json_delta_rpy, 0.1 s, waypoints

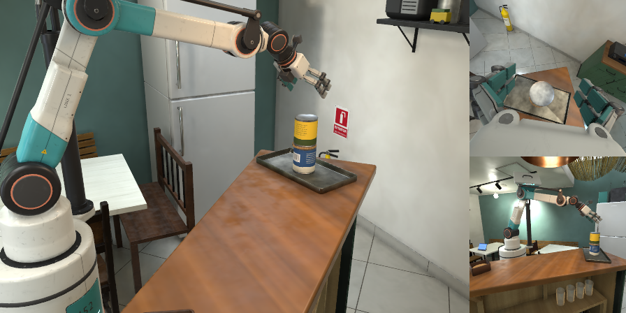R 562 653 283, 33 65 -68, 89 -46 0, 120. Camera 786 -704 594, -31 88 -37, 94 33 0

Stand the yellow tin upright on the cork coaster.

{"done": true}
